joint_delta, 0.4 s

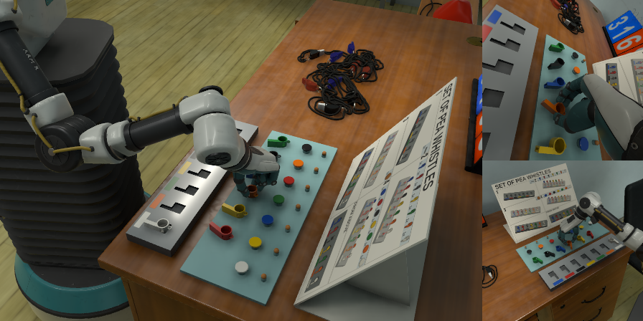R joints 31 24 89 50 -89 -43, 549 -298 30, 0 0 -100, 67 75 0, 18, tips 15 32 124, 24 65 125, 6 64 125, -10 40 64, -21 39 57. Torso joints 282. Camera 570 -971 701, -5 75 -66, 100 7 0

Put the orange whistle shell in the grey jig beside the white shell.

R490545554565461507485t501507498i500495499m500496499r500500496l501501497
